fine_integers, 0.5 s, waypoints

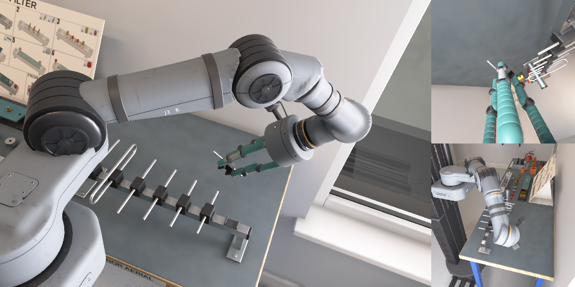R 498 -186 951, -1 67 -74, -98 -16 -14, 37. Base. Camera -102 -303 1586, 70 19 -69, 37 -92 11
49751,-18550,95130,-19489,15698,6138,3720,0,0,0

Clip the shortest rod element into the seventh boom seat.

45016,-21547,96666,-20883,7142,3948,0,0,13,0
